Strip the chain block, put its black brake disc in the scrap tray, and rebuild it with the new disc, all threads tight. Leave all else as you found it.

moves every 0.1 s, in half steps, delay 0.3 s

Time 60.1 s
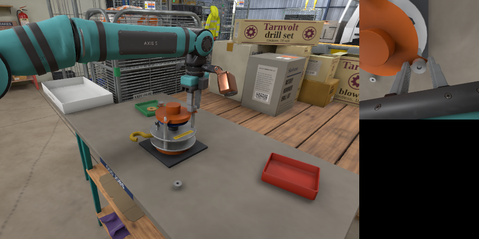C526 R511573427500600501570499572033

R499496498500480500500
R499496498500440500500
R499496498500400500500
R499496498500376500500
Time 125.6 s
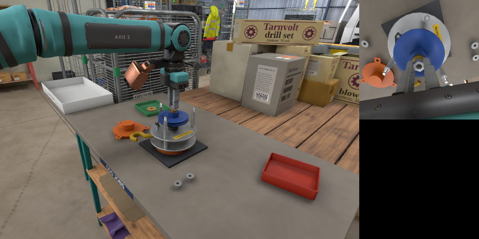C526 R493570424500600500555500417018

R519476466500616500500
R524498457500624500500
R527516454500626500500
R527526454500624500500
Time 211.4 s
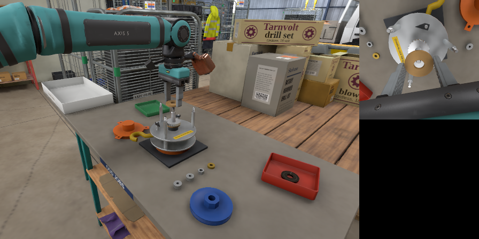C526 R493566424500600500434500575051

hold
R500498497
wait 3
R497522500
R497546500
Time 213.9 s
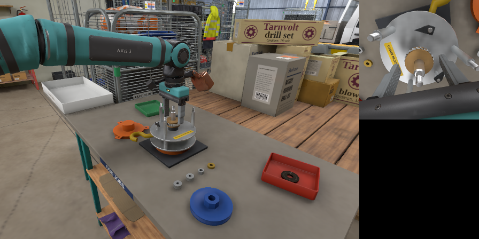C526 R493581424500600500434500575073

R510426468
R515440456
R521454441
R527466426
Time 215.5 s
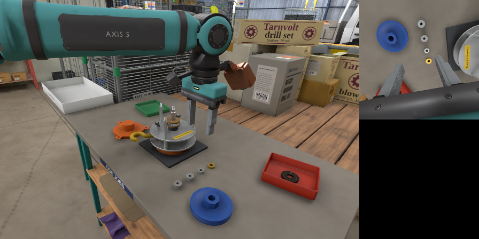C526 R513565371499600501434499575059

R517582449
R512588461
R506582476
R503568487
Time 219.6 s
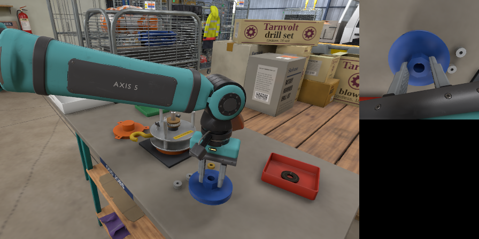C526 R519591355500600500404500528038

R464426588500408500500
R460428599500410500500
R456430607501410502500
R452436618500408503500
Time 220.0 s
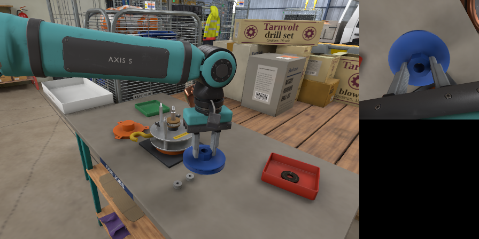C526 R514578367501600500405501470038

R449438623500408500500
R447442630500408500500
R445448631500408500500
R449458629501408502500
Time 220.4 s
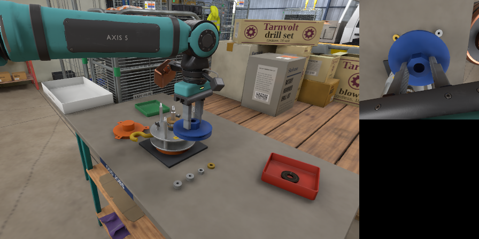C526 R506566387500600500438500422038

R452472618501408502500
R461490597501408502500
R469508575500410500500
R480524545500420500500
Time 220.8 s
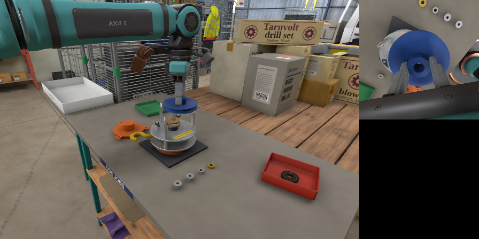C526 R497557410500600500492500400038

R488532523500436500500
R495522507500462500500
R498508501
R499498498500496500500
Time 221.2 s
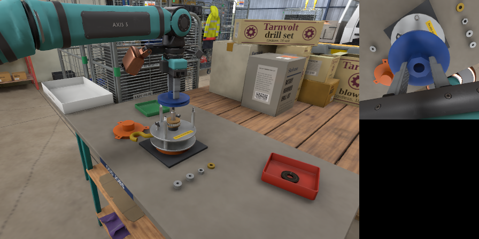C526 R493560423500600500545500411038

hold
hold
R499514498
R500534497
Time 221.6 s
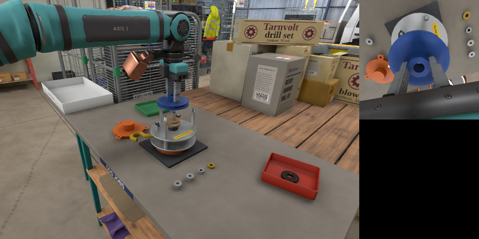C526 R492562424500600500555500417038

R499550498
R499550498
R499544498
R497534500
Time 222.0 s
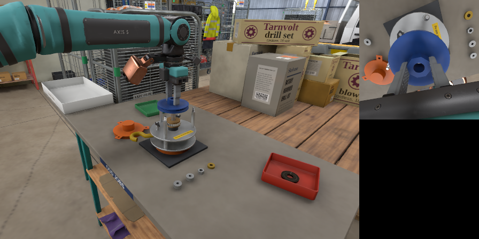C526 R492567424500600500556500417038

R499518498
hold
R497502500
hold
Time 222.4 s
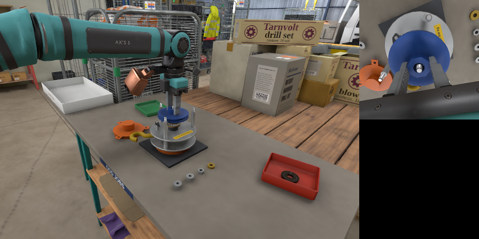C526 R492575424500600500555500417038

hold
R497500500500546500500
R497500500500592500500
R497498500500622500500
R497498500500626500500
R498498501500626500500
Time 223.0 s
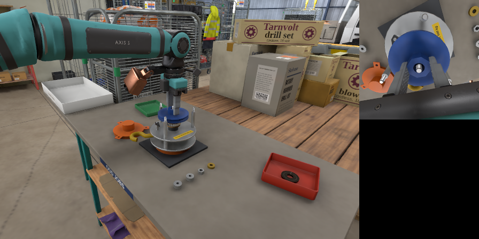C526 R492575424500600500542500409038

R498498501500626500500
R498498501500626500500
R497498500500628500500
R497498500500628500500
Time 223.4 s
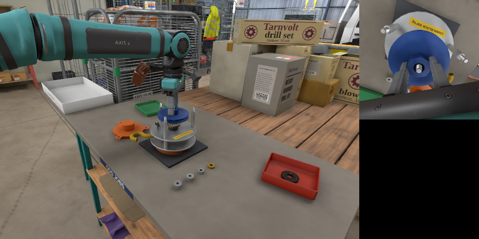C526 R492575424500600500464500407038

R497498500500626500500
R497498500500626500500
R497498500500626500500
R497498500500626500500
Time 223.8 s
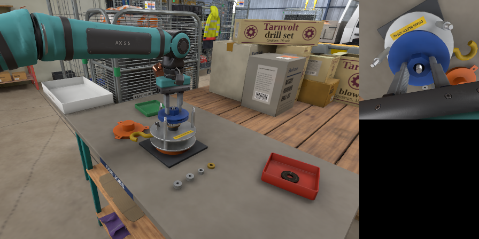C526 R493575424500600500407500463038

R497498500500626500500
R497498500500626500500
R497498500500626500500
R497498500500626500500
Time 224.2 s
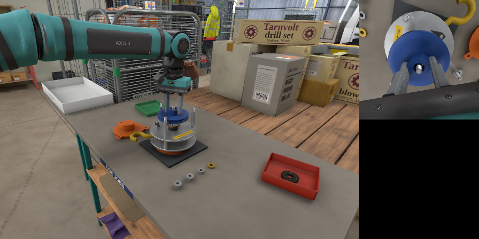C526 R493575424500600500409500541038

R497498500500626500500
R497498500500628500500
R497498500500628500500
R497496500500626500500
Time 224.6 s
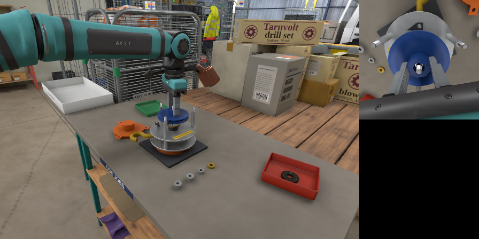C526 R493575424500600500467500594038

R497496500500626500500
R497496500500626500500
R497496500500626500500
R496496501500626500500
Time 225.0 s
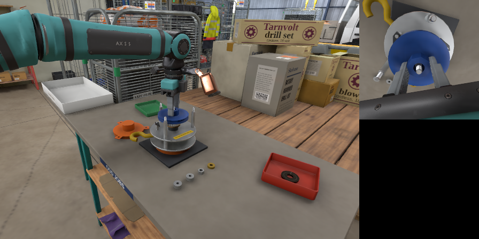C526 R493575424500600500546500589038

R496496501500626500500
R496496501500626500500
R496496501500626500500
R496496501500626500500
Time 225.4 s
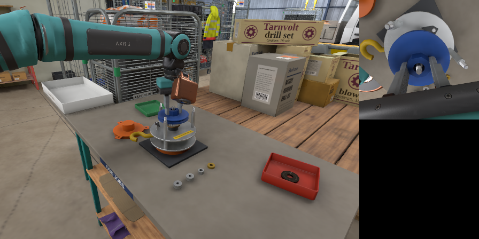C526 R493576424500600500596500528038

R496496501500598500500
R497496500500556500500
hold
hold
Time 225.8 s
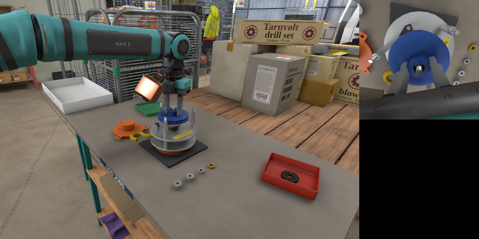C526 R493576424500600500586500450038

hold
R498496501500492500513
R498496501500480500500
R498496501500444500500
R497498500500406500500
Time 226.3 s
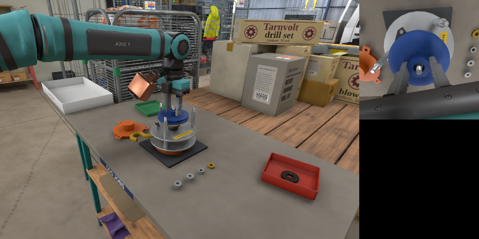C526 R493576424500600500578500437038

R499498498500380500500
R499498498500372500500
R499498498500372500500
R499498498502372499500
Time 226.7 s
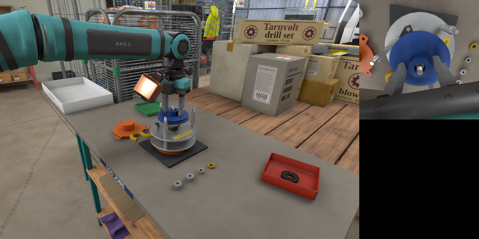C526 R492576424500600500593500463051

R499498498502372499500
R499498498500372497500
R499498498500372497500
R497498500502372499500
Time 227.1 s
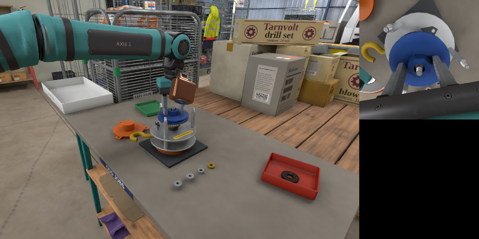C526 R493576424499600500590501543051

R497498497500372500500
R499498498500374500500
R499498498500374500500
R499498498502372499500
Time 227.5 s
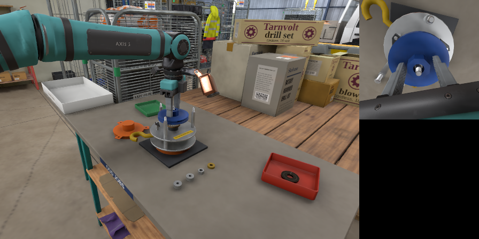C526 R493576424500600500530500595051

R499498498502372499500
R499496498500372500500
R499496498500374500500
R499498498501372502500
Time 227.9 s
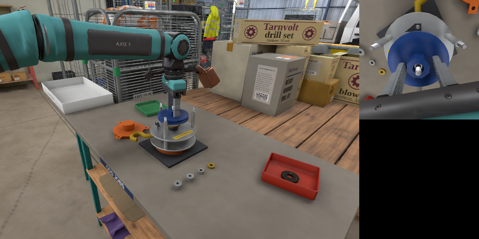C526 R493576424500600499452500588051

R497498497501382502500
R499498498501420502500
R499498498500464500478
R499498498500496500500
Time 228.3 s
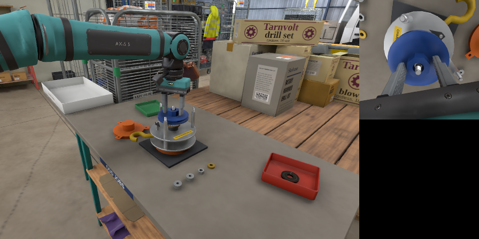C526 R492576424500600500403501525051

R499498498500520500500
R497498497500560500500
R496498498500598500500
R496498498500622500500
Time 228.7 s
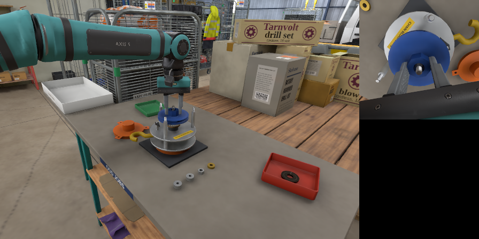C526 R493576424500600500401500490038

R496498498500628500500
R496498498500630500500
R496498498500630500500
R496498498500630500500
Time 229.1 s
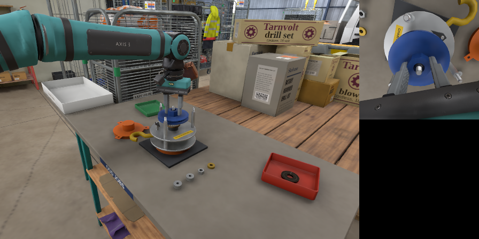C526 R493576424500600500408500540038

R496498498500630500500
R496498498500630500500
R494498499500628500500
R496498501500628500500
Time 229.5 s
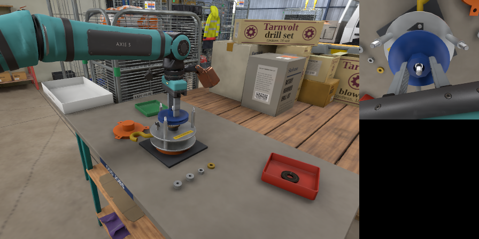C526 R493576424500600500466500594038

R496498501500630500500
R496498501500630500500
R496498501500630500500
R496498501500628500500
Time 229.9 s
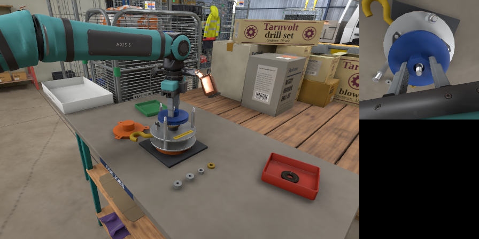C526 R493576424500600500546500589038

R496498501500628500500
R496498501500630500500
R497498503500630500500
R497498503500616500500
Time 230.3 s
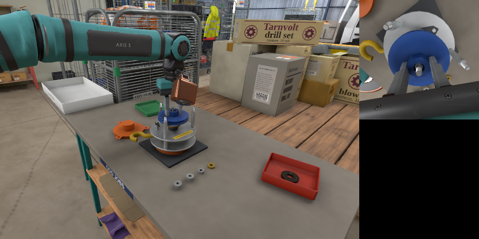C526 R493577424500600500596500527038

R498498501500574500500
R498498501500534500500
hold
hold
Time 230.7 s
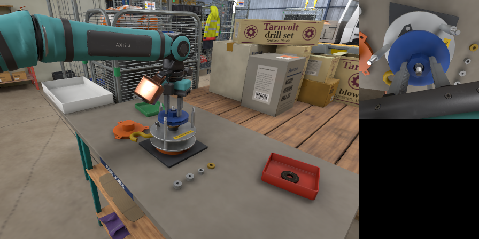C526 R493577424500600500586500450038

hold
R498498501500494500513
R498498501500482500500
R497496500500446500500
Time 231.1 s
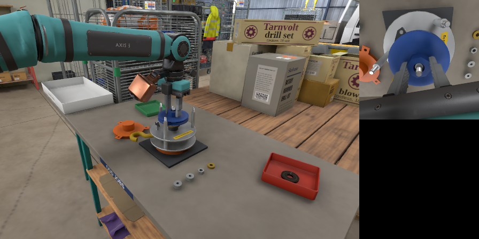C526 R493577424500600500578500438038

R497496500500408500500
R499496498500382500500
R499498498499376498500
R499498498500374497500
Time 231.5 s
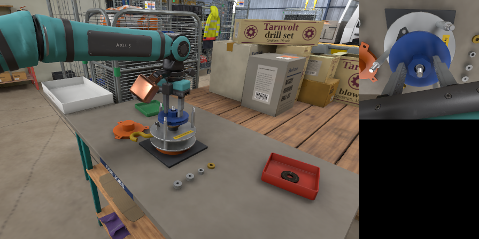C526 R493577424500600500586500448051

R497498497502374499500
R499498498500374500500
R499498498500374500500
R497498500500372500500
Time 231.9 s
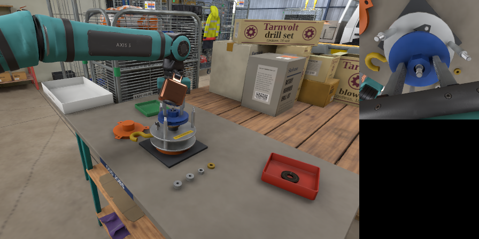C526 R493577424500600500598500522051

R499496498502372499500
R499496498502372499500
R499498498502372499500
R499498498500372500500
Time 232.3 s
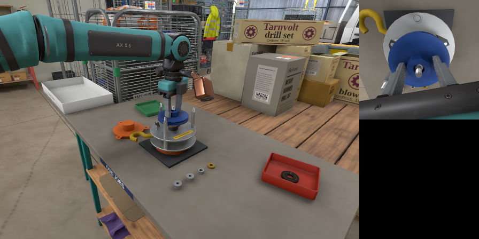C526 R492577424499600500551501586051

R499498498500374500500
R499498498500374500500
R499498498503374500500
R499498498503374500500
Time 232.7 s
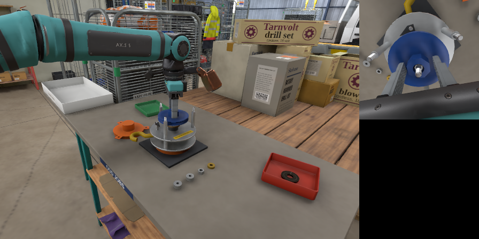C526 R492577424500600500472500596051

R499496498501376502500
R499496498500376500500
R499498498500374500500
R499498498500374500500
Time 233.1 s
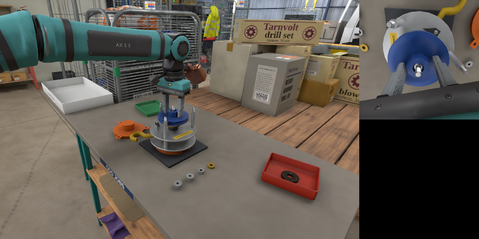C526 R493577424500600500411500546051

R499498498500372500500
R499498498500380500500
R499498498501418502500
R499498498501462502478
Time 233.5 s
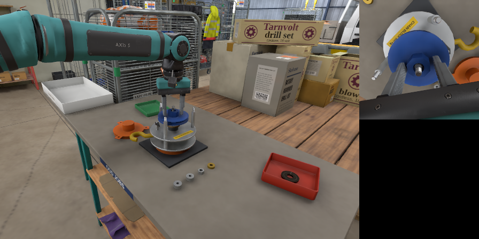C526 R492577424500600500405500468051

R499498498500496500500
R499498498500520500500
R499498498500560500500
R499498498500598500500
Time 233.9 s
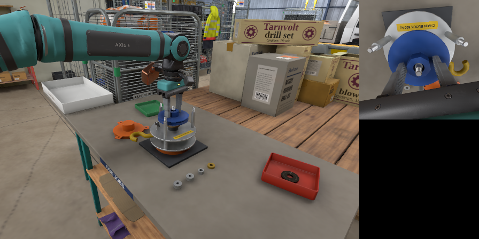C526 R492577424500600500437500422042

R499498498500622500500
R499498498500630500500
R499498498500630500500
R497498497500630500500
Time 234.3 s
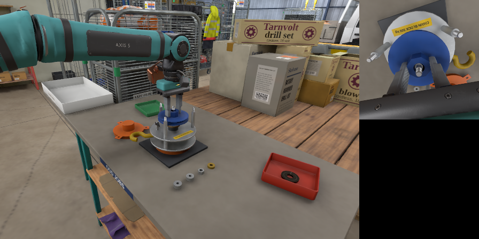C526 R493577424500600500416500446038

R496498498500630500500
R496498498500630500500
R496498498500628500500
R496498498500628500500
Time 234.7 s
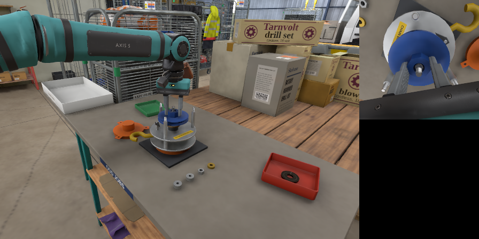C526 R493577424500600500403500526038

R496498498500628500500
R496498498501630502500
R496498498501630502500
R494498499500630500500
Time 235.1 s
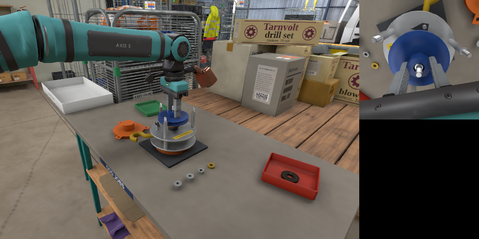C526 R493577424500600500453500588038

R496498501500628500500
R496498501500628500500
R496498501500628500500
R496498501502620499500
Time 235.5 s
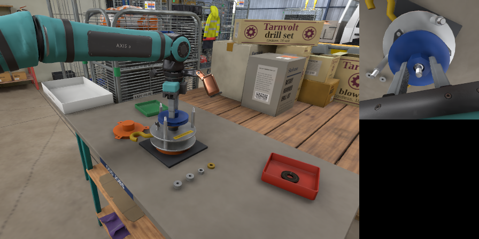C526 R493578424500600500534500594038

R496498501502580499500
hold
hold
hold
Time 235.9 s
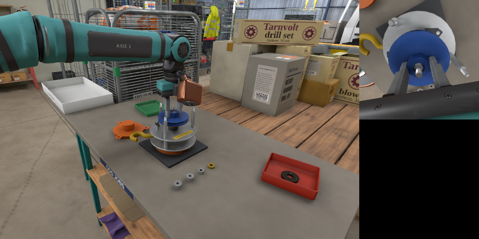C526 R493578424500600500592500540038

R496498501500510500520
hold
hold
hold
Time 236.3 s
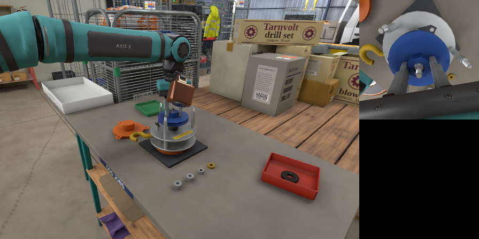C526 R493578424500600500596500529042

R499496498
R499482498502498499500
R499460498502496499500
R502438496500482500500
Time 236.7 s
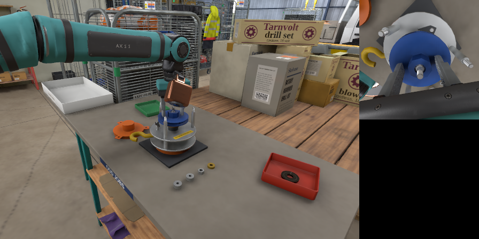C526 R492578424500600500597500525058

R505426493500460500500
R513430487500442500500
R522438479500436500482
R531456469500436500500
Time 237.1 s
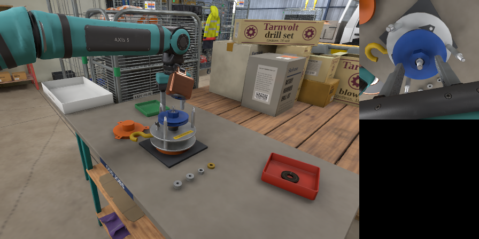C526 R493570424500600500595500532058

R540474461500436500500
R548496452500434500500
R556514445500434500500
R562530440500434500500
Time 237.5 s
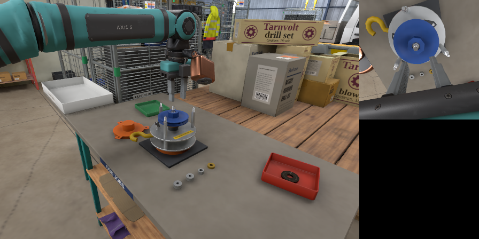C526 R497560420500600500575500566040

R567542436502436499500
R565554438500436497500
R562560440500436497500
R556566448499434498500
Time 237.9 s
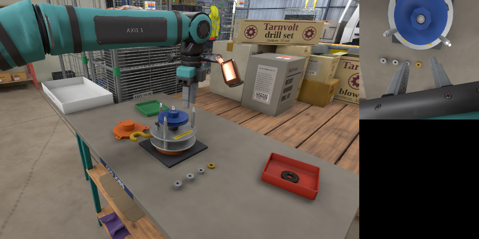C526 R508564410499600500541500591040

R547570456500434500500
R537576464500434500500
R531580469502436499500
R524586475500436497500
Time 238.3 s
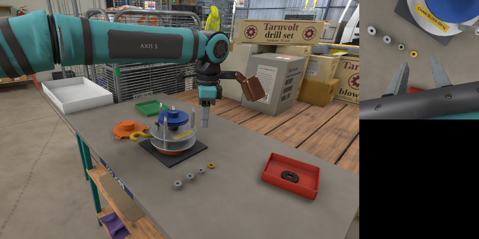C526 R519575399500600500501500600040

R517590483500436497500
R509584489500440500500
R503568495500450500500
R500544497500466500500
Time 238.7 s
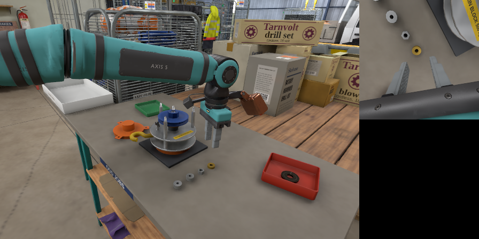C526 R525591394500600500460500592040

hold
hold
R497498500
R497498500500500500500
